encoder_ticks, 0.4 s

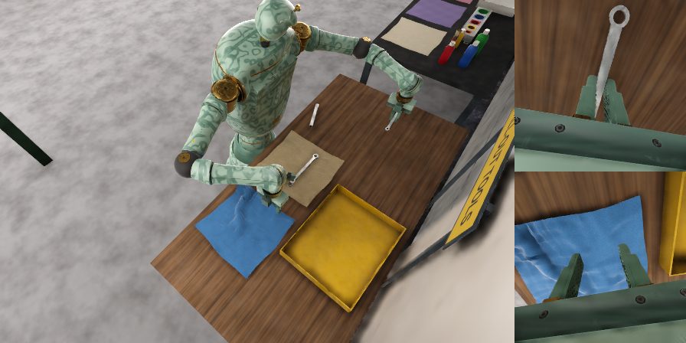R joints 81 75 -73 109 -130 110 -92, 448 -399 105, 0 0 -100, 100 0 0, 48. L joints 82 45 -72 70 110 -108 -29, 597 355 53, 1 0 -100, 100 7 1, 11. Torso joints 264. Base. Camera 760 -791 1106, -38 40 -83, 77 64 -5
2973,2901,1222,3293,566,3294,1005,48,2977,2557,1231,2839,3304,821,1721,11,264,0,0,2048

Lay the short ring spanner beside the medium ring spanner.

2976,2902,1223,3295,566,3297,1004,48,3022,2532,1160,3059,3356,791,1975,0,262,0,0,2048
